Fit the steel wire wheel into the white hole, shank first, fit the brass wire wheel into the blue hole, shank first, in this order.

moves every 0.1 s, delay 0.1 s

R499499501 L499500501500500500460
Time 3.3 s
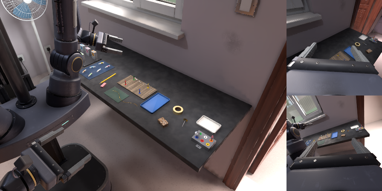C539 R451621348558515580575527440110e371553324 L474620501594532508506509401110e429530465

L501500497499501500460
L505501492498502501460
L513503483495505503500
L521505473492508505460
L526507464490510506460
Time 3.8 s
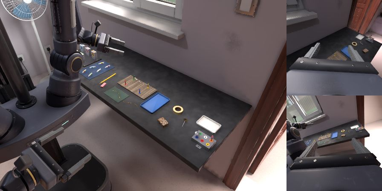C539 R451621348558515580575528440110e371553324 L479621495593536500499503400074e426529462

L529508459489510507460
L530509458489510507467
L531510457490511506500
L533512455491511506500
L532512456492510506500
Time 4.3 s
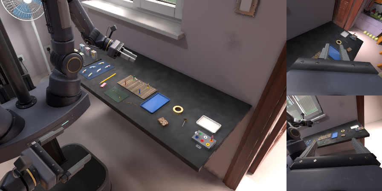C539 R451621348558515580575528440110e371553324 L493626475587544478483486403031e421529461

L533512455492509505500
L533513455493508504500
L533514456494508504500
L533515456495508503500
L533515456497507502500
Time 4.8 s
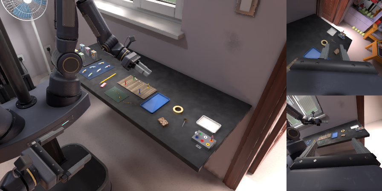C539 R451621348558515580575528440110e371553324 L510633451578547460470472409031e431532474

L532516457498506502500
L533517458500505502500e545523516
L533518459501504501500
L533519460502503501500
L533520460504503501500
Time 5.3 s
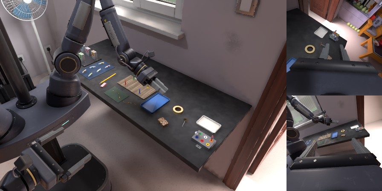C539 R451621348558515580575528440110e371553324 L529642427572550452462470412031e459545482

L530520465506502500500
L526519471506501499500e532513465
L523518476506500499500e524506449
L521517478507499499500e517502435
L520517481508499499500e510502428
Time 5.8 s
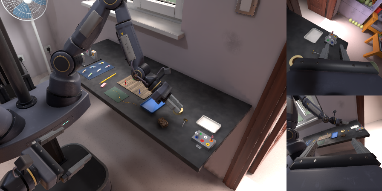C539 R451621348558515580575528440110e371553324 L542653411571554456460479411031e473551462

L520517482509499499500e505506423
R499500500 L522520483511498499500e500515415
L524524484512497499500e494525409
L521521486510497498500e492528424
L514515491508498498500e493524448
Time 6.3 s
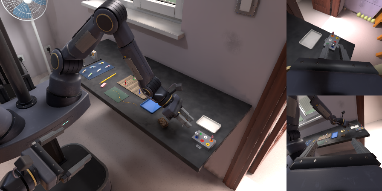C539 R451621348558515580575528440110e371553324 L554664401573560468462496407031e472560422

L507508498504498499500e497514474
hold
hold
hold
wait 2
L499499501
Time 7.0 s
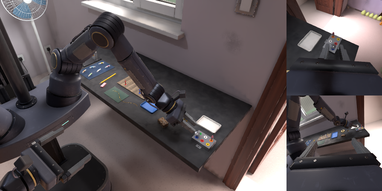C539 R451621348558515580575528440110e371553324 L556666401574560471464500407031e471563415

L498499502
hold
hold
hold
L503505500e502508493
L507510499e503515487
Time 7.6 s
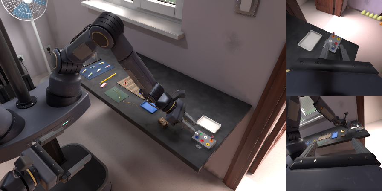C539 R451621348558515580575528440110e371553324 L555666401574560471464500407031e471563415

L509515498e505521483
L510516497e505522484
L509513498e505519489
L506510498e505514494
L503505499
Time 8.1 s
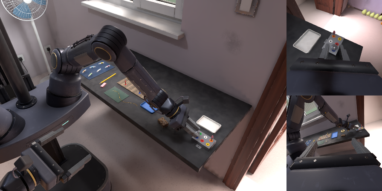C539 R451621348558515580575528440110e371553324 L560673400574561471464500407031e474572409

hold
hold
L499499501500500500481
hold
hold
hold
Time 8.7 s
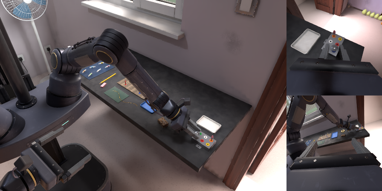C539 R451621348558515580575528440110e371553324 L561675399574560471464500407030e474574408

hold
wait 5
L499498500
hold
hold
hold
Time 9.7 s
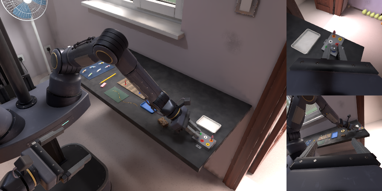C539 R451621348558515580575528440110e371553324 L561674399574560471464500407021e474574408

L499495500
L499491500e496497498
L499488500e494495497
L500488500e494495498
L505486500
L511487501
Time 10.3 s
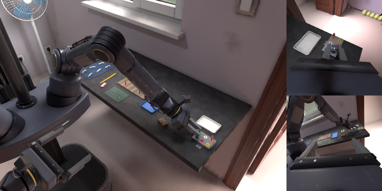C539 R451621348558515580575528440110e371553324 L561671399574560471464500407021e472571408

L518491502
L522499502
L518504501
L511506500
L504504501
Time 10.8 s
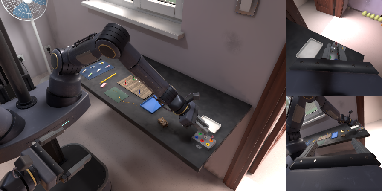C539 R451621348558515580575528440110e371553324 L570668399574561471464500407021e476572413

hold
hold
hold
L499500500501500500500
L500502500502500500500
L500503500
